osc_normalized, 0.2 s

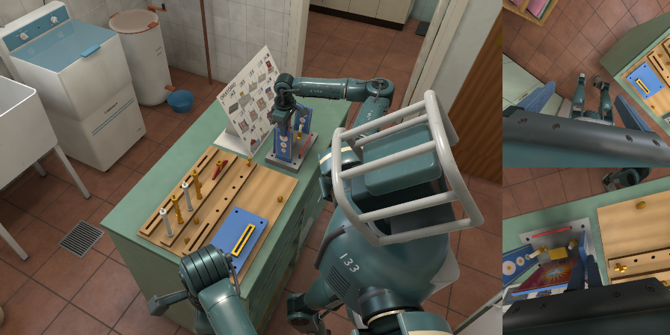R 161 -606 177, -6 4 -100, 51 86 0, 7. L 391 145 400, 0 0 -100, 0 -100 0, 110. Base. Camera 331 391 1108, -3 -66 -75, -100 5 -1

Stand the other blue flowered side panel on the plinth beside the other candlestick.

[0.001, 0.001, -0.018, -0.015, -0.020, -0.004, 1.00, 0.000, 0.000, 0.000, 0.000, 0.000, 0.000, -1.00, 0.000, 0.000, 0.000]
